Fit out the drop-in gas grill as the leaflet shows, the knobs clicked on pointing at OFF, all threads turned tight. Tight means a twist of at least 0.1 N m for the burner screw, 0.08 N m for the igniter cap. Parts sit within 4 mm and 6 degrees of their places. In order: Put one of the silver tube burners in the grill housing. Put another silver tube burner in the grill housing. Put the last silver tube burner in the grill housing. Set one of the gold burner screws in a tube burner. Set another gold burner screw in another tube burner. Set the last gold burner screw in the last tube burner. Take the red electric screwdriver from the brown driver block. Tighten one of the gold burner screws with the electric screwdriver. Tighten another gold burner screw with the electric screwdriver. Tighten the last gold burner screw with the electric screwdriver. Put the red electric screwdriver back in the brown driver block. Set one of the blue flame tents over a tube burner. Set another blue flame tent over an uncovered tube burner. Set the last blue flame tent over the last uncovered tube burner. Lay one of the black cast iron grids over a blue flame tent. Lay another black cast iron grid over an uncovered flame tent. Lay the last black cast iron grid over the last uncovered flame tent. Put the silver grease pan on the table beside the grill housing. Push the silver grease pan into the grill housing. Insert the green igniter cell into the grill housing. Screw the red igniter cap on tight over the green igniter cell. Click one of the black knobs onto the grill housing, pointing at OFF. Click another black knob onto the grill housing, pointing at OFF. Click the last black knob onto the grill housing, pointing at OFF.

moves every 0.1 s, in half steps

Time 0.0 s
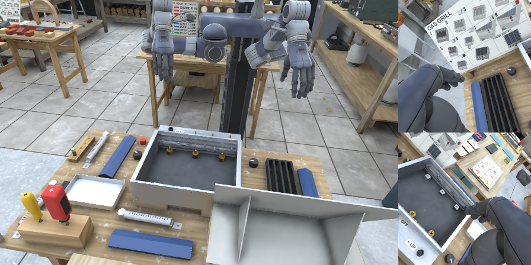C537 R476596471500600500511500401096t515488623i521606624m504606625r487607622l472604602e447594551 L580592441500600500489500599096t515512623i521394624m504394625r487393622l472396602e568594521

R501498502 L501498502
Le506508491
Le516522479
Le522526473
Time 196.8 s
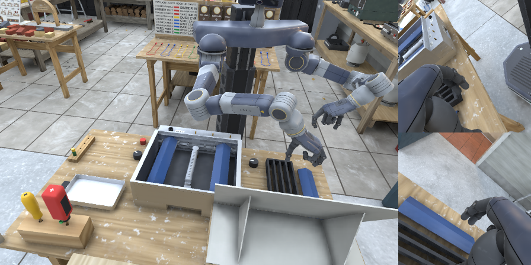C537 R595644407500600500599500486074t515502624i524591626m507591625r490540566l478539559e505615446 L639646463500600500599500486066t515494625i524413626m506413625r490460566l479461560e690622521

R596518490e589492491
R583540491e580498496
R558560493501500498500
R532576496
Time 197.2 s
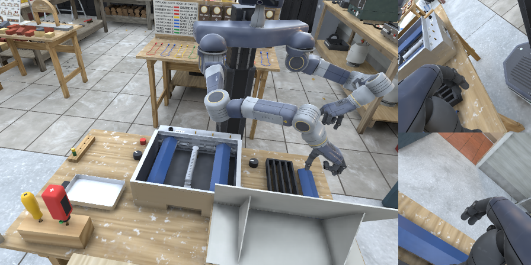C537 R614652405500600500599500486074t515502624i524591626m507591625r490540566l478539559e523615446 L639646463500600500599500486066t515494625i524413626m506413625r490460566l479461560e690622521

R511586499
R500580500498500499500
R498548501
R498516501
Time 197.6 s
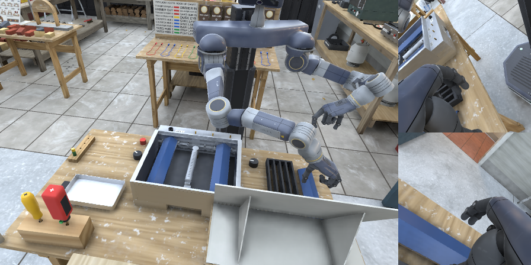C537 R615668405500600500599500486074t515502624i524591626m507591625r490540566l478539559e525624448 L639646463500600500599500486066t515494625i524413626m506413625r490460566l479461560e690622521

hold
R497498503
hold
R498502501
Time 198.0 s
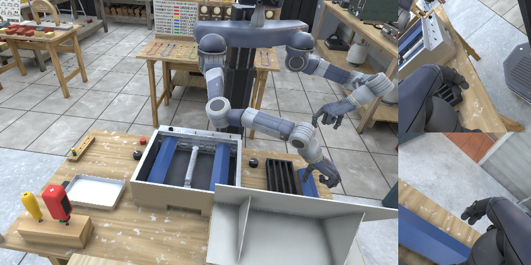C537 R615668405500600500599500486074t515502624i524591626m507591625r490540566l478539559e524624448 L639646463500600500599500486066t515494625i524413626m506413625r490460566l479461560e690622521

R496526501
R495552503e500520506
R495558503
R496552501
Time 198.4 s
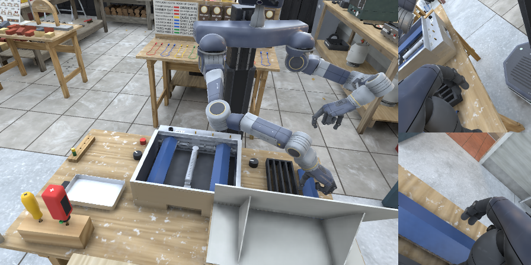C537 R615679405500600500599500486074t515503625i524591626m507591625r490540566l478539559e524628449 L639646463500600500599500486066t515494625i524413626m506413625r490460566l479461560e690622521

R498546501
R496536501
R496520501
hold
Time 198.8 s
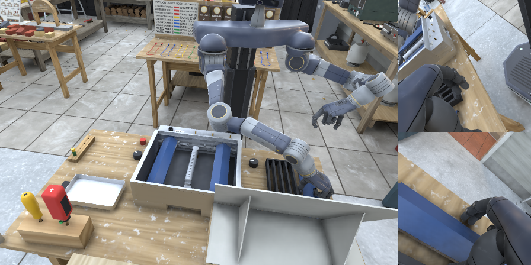C537 R615685405500600500599500486072t515504625i524591626m507591625r490540566l478539559e526631450 L639646463500600500599500486066t515494625i524413626m506413625r490460566l479461560e690622521

Rt501497499
Rt501496499
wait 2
Rt500495500m499501501
Rt500503500i500498499m499496500
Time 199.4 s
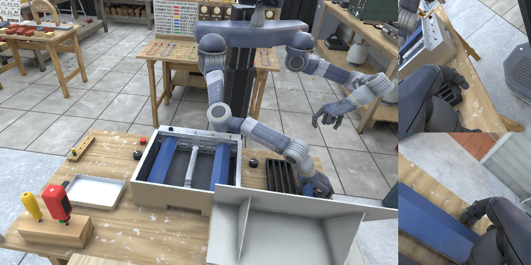C537 R616685405501600500599499486073t515503624i524591626m507591625r490540566l478539559e526632450 L639646463500600500599500486066t515494625i524413626m506413625r490460566l479461560e690622521

Rt500505500i500497499m500495500
Rt500505500i500496500m500495500
Rt500505500i500494500m500495500
Rt500505500i500494500m500495500
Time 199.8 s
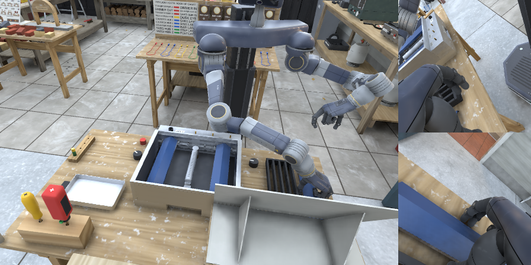C537 R615685405500600500599500486066t515506624i524587625m507587625r490540566l478539559e525632450 L639646463500600500599500485066t515494625i524413626m506413625r490460566l479461560e690622521

Rt500505500i500495500
Rt500505500i500495500m500495500
Rt500505500i500494500m500495500
Rt500505500m500495500
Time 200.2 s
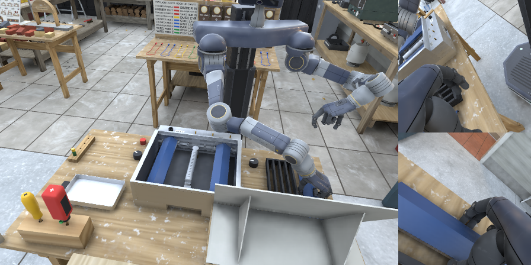C537 R615685405500600500599500486056t515510624i524581625m506581625r490540566l478539559e526631450 L639646463500600500599500486066t515494625i524413626m506413625r490460566l479461560e690622521

Rt500505500i499500500m500495500
Ri499498500m500499500
Rt501512500i499495500m500497500r500501498l501501498
Rt501518498i499491499m500493498r500500497
Rt501518498r500500497l501501497
Rt501519498i500490499m500491498r500500497
Rr500500497l500500498
